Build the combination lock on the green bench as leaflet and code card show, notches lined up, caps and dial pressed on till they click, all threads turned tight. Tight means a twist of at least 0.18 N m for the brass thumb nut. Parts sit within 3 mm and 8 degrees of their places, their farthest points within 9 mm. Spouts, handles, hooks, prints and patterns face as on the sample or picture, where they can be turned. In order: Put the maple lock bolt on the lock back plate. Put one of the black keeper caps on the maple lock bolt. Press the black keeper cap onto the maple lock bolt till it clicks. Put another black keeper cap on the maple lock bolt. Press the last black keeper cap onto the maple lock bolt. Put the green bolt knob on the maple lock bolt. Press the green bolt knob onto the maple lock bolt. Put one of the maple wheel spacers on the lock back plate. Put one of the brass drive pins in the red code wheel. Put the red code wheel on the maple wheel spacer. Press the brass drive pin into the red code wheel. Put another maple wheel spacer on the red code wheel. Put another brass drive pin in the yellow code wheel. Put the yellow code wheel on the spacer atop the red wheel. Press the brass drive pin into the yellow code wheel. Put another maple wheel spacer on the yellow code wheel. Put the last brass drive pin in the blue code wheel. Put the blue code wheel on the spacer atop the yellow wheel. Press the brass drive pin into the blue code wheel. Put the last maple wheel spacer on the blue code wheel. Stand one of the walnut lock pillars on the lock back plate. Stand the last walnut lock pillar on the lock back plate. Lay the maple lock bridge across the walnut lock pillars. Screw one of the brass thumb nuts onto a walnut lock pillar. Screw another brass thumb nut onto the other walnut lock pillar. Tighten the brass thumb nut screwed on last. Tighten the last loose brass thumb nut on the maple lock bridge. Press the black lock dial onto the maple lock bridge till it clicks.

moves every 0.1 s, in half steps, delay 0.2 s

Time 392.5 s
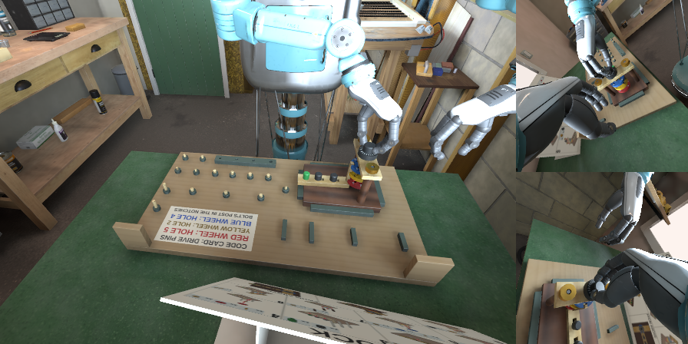C542 R561583368497600495566498425017t514531624i524561624m506564625e485530427 L595579355500600500600500506036t515479624i524428625m506428625e633517420

R500508500
R500512500t501518494i499495498
R500516500t501520493i499494498m500488495
R500520498500500500500t501523491i499493497m500486494
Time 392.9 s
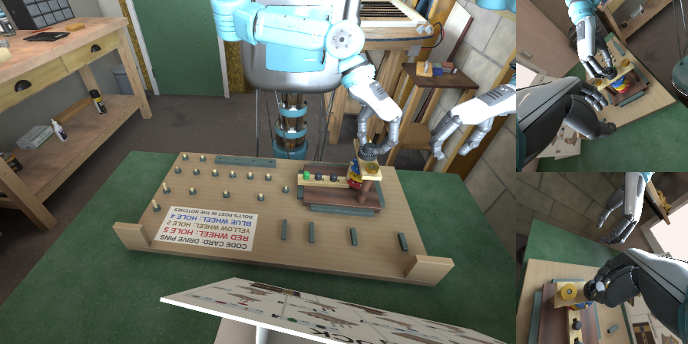C542 R561584368498600495566498425017t514531624i524561624m506564625e485530427 L595579355500600500600500506036t515479624i524428625m506428625e633517420

R500524498t502527489i498491497m499485493
R498528500t503529488i498491497m499484493
R498530498t504529488i498489496m499486495
hold
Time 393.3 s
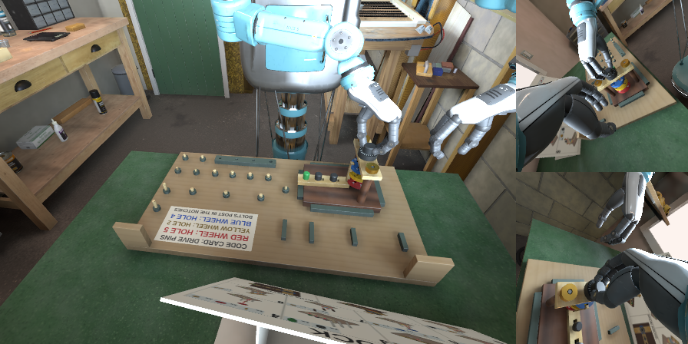C542 R561585368498600494566497425016t514531623i523560624m506564624e485531427 L595579355500600500600500506036t515479624i524428625m506428625e633517420

R498526498
R498518498
R498510498
R498502498
R500498498
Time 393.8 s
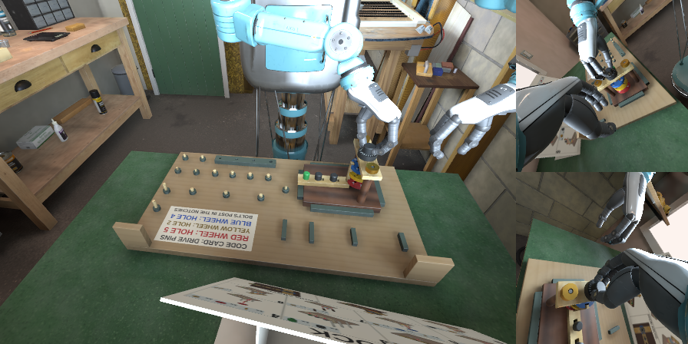C542 R561585368498600494566497425015t514531623i523559624m505564624e485531427 L595579355500600500600500506036t515479624i524428625m506428625e633517420

R500496498
hold
R500496498t504527489i498490496m500486494
Rt503526490i498490497
